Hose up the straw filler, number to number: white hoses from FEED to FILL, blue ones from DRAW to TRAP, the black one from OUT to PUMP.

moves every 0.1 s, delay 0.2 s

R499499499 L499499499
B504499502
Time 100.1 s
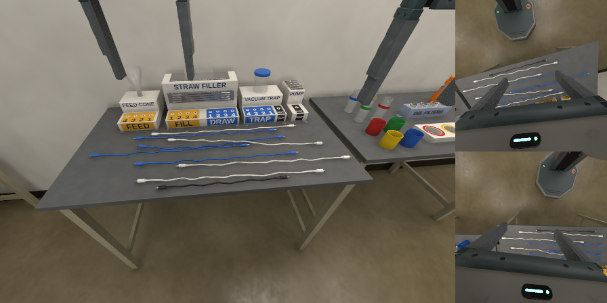C544 R577540320500600500400500501128e640491266 L466537339500600500400500501128e393484297

B513495505
B525490510
B536485515
B545482519
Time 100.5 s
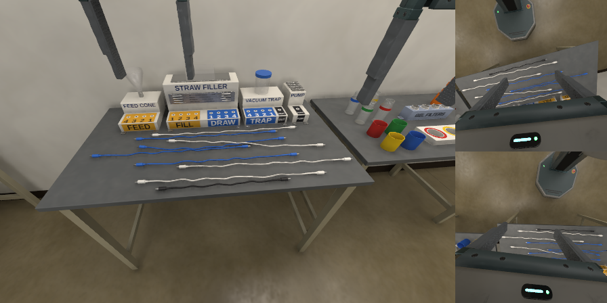C543 R577539321500600500400500501128e641491269 L466536340500600500400500501128e394484299

R502501502 L502501502 B550480521
B551481522
B548482521
B541484518
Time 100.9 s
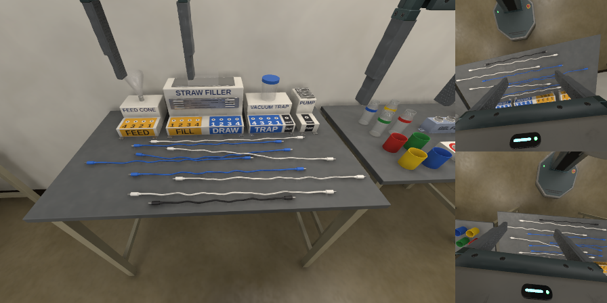C544 R577540321500600499400500501128e639491266 L466537340500600499400500501128e393484296

B532488513
B520492508
hold
hold
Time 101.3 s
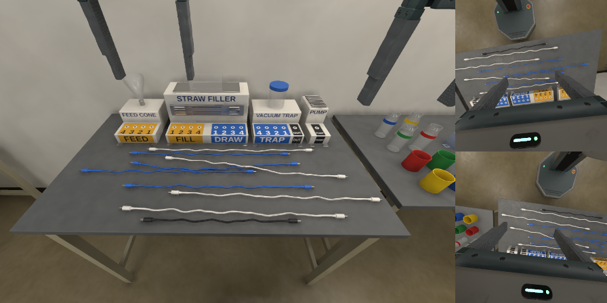C544 R577540320500600499400500501128e640490264 L466537339500600499400500501128e393484295

hold
hold
hold
hold
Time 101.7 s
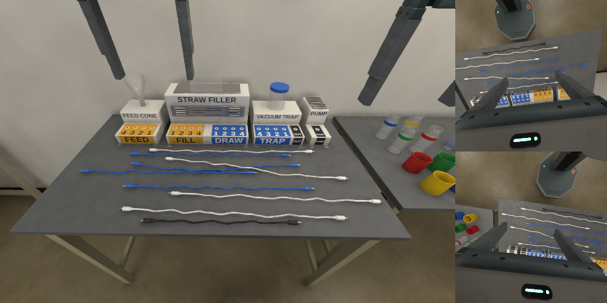C544 R577539320500600500400500501128e640491267 L466536339500600500400500501128e394484298

hold
hold
hold
hold
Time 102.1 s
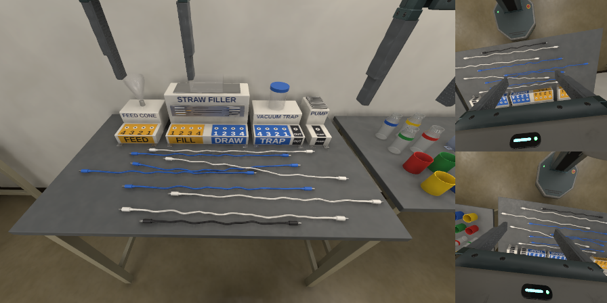C544 R577540320500600500400500501128e640491266 L466537339500600500400500501128e393484296

hold
hold
R501508508500501500500 L494508506500499500500
R503517517501502499487 L489518512501498500487
